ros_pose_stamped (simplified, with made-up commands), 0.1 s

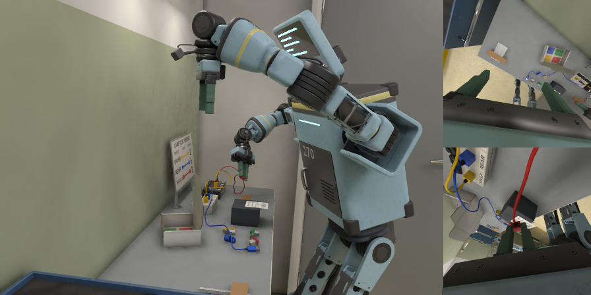R 273 -326 161, 12 68 -73, -84 -33 -44, 17. L 538 234 485, 0 0 -100, 0 -100 0, 110. Base. Camera 688 1216 542, -20 -97 -16, -98 19 5
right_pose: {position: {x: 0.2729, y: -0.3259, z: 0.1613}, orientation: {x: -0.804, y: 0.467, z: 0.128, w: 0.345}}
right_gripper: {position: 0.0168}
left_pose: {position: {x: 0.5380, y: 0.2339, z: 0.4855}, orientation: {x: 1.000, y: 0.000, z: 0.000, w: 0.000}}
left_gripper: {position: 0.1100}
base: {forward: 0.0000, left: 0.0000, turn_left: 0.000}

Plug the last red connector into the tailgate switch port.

right_pose: {position: {x: 0.2818, y: -0.3353, z: 0.1842}, orientation: {x: -0.862, y: 0.342, z: 0.070, w: 0.368}}
right_gripper: {position: 0.0000}
left_pose: {position: {x: 0.5377, y: 0.2338, z: 0.4857}, orientation: {x: 1.000, y: 0.000, z: 0.000, w: 0.000}}
base: {forward: 0.0001, left: 0.0001, turn_left: 0.000}
